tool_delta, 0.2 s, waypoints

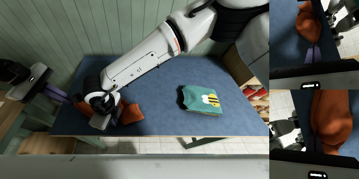R -93 466 150, 0 100 1, 32 -1 95, 3. L -269 386 213, 43 90 0, -16 7 -98, 3. Base. Head 0 54. Camera 480, 0 81 58, 100 0 0

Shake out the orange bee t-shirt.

R500500502501500500498 L500500500500500500497
